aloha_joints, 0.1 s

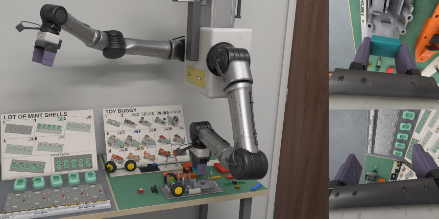R joints 92 -4 -55 43 58 -98 20, 703 20 1334, 29 11 -95, 34 -94 0, 94. L joints 4 37 -82 136 9 -99 84, 100 113 875, 0 0 -100, -1 -100 0, 47. Torso joints 486. Base. Camera 659 1392 1496, -29 -92 -25, -96 29 2
[0.067, 0.654, -1.428, 2.366, 0.154, -1.723, 1.473, 0.50, 1.608, -0.077, -0.961, 0.745, 1.008, -1.704, 0.351, 1.00, 0.486, 0.000, 0.000, 0.000]

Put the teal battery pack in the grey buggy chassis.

[0.062, 0.657, -1.424, 2.343, 0.150, -1.697, 1.474, 0.39, 1.607, -0.077, -0.961, 0.746, 1.008, -1.704, 0.352, 1.00, 0.486, 0.000, 0.000, 0.000]
